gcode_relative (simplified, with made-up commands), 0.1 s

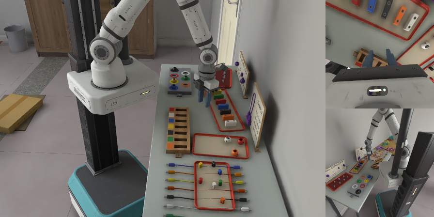R 359 295 93, -1 -1 -100, 100 -3 -1, 37. Base. Camera 1222 -523 846, -68 47 -56, 57 82 0

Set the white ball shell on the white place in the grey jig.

G91 G1 X23.9 Y-3.4 Z-0.1 A0.1 B-0.3 C3.0 S36.6
